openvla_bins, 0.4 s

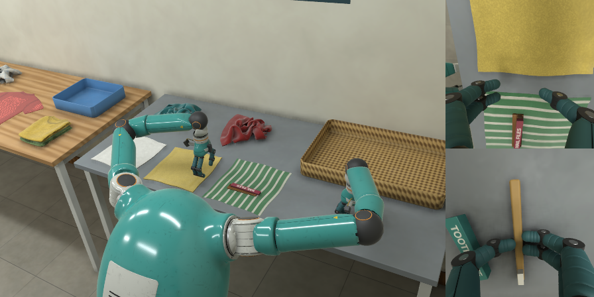R 461 258 1591, 10 81 57, -87 -20 45, 8, tips 0 -15 129, 12 11 131, -12 11 130. L -69 86 1831, 10 82 57, 50 -54 68, 60, tips 0 39 137, 12 -38 138, -12 -38 139. Base. Camera 1153, -10 -82 -56

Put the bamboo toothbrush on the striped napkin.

127 120 122 128 128 128 0 128 128 128 128 128 128 128 128 128 128 128 128 128 128 128 121 128 128 128 128 128 128 128 128 128 128 128 128
